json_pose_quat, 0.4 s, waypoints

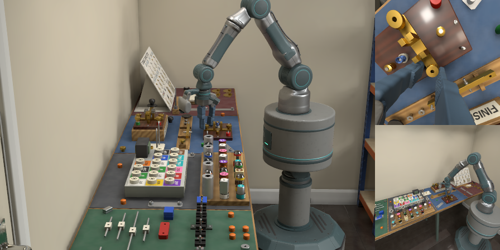R 496 131 800, 0 -1 -100, 85 52 0, 30. Base. Camera 842 2542 1626, -11 -94 -32, -99 12 -1
{"arm": {"position": [0.496, 0.131, 0.800], "rotation": [0.003, 0.489, 0.872, -0.002], "gripper": 0.030}, "base": [0.000, 0.000, 0.000]}

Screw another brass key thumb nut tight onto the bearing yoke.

{"arm": {"position": [0.496, 0.137, 0.799], "rotation": [0.003, 0.320, 0.947, -0.002]}}
